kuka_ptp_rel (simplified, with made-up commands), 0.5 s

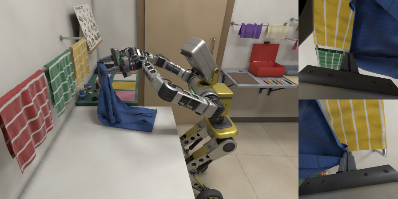R joints 111 25 -83 68 55 -45 -46, 703 -101 1151, 95 25 -17, 17 4 98, 2. L joints 114 8 -86 73 33 -86 -14, 638 41 1132, 95 25 -17, -17 -4 -98, 3. Torso joints 220. Base. Camera 472 1110 1526, -6 -88 -48, -100 5 2

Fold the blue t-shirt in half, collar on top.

R: PTP_REL {A1 0.27, A2 1.03, A3 -2.33, A4 1.83, A5 -0.43, A6 0.88, A7 2.33}
R: GRIP(0.0)
L: PTP_REL {A1 -0.81, A2 0.21, A3 -0.20, A4 0.41, A5 -0.14, A6 0.05, A7 0.59}
L: GRIP(0.0)
